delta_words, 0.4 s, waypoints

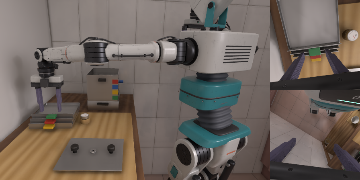R 348 68 1094, 0 100 0, -89 0 -46, 128. L -395 357 780, 0 100 0, 99 0 11, 70. Base. Camera 460, 1 30 95, 100 -4 0

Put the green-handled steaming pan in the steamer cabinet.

R right 0 L left 3 down 35 tipaway 0 B500500500
